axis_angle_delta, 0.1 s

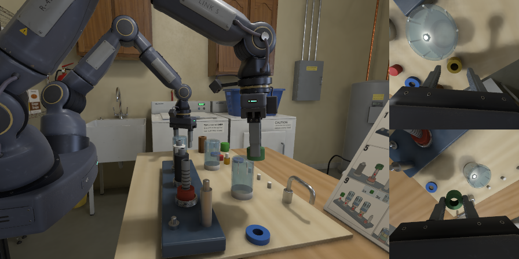R 566 -261 161, 5 -4 -100, 59 81 0, 37. L 502 199 64, 0 -1 -100, -70 71 0, 58. Base. Camera 315 -646 280, 27 95 -17, 96 -27 0

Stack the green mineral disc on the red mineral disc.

right position: -5.7 1.0 1.7; rotation: -0.56 -0.82 0.14 3.6; gripper: 0.0
left position: 0.0 0.0 0.0
base: 0.0 0.0 0.0
